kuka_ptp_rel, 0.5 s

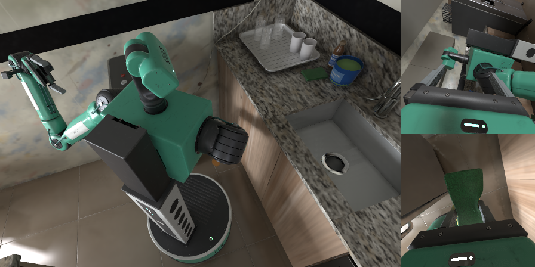R joints 39 -8 -91 44 41 -55 31, 490 115 441, 10 6 -99, 57 -82 1, 51. L joints 142 135 -67 125 21 100 -104, -6 411 1284, -11 -99 -2, -7 2 -100, 110. Torso joints 590. Camera -299 -399 1757, 49 34 -80, 46 -88 -9

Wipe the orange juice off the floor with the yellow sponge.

R: PTP_REL {A1 0.08, A2 0.06, A3 0.07, A4 0.10, A5 0.04, A6 -0.08, A7 -0.04}
R: GRIP(49.9)
L: PTP_REL {A1 -0.02, A2 0.03, A3 0.19, A4 0.09, A5 0.12, A6 -0.10, A7 0.09}
